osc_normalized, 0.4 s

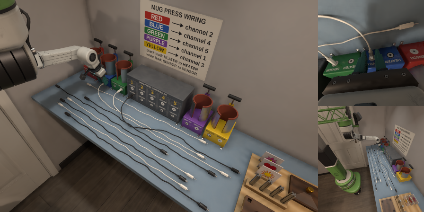R 829 307 49, 34 0 -94, -1 100 0, 24. Base. Camera 228 -443 736, 63 36 -69, 55 -83 8

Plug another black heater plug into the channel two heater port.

[-0.041, 0.006, 0.027, 0.000, 0.000, 0.000, 0.43, 0.000, 0.000, 0.000]
